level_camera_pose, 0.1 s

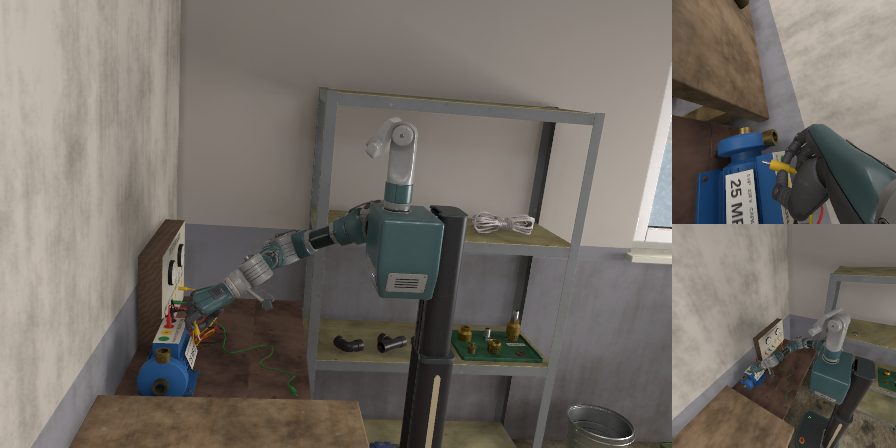R -317 669 1424, -51 85 10, -56 -24 -80, 2, tips 18 34 107, 19 56 108, 7 45 63, -10 42 56, -22 42 51. Base. Camera 851, 2 24 97, 100 -8 0
R421667606449585510444476420002t500500500i500500500m500500500r500500500l500500500 B500500500

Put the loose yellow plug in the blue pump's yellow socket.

R415663609434574516456479413000t500506497i501495497l501499501
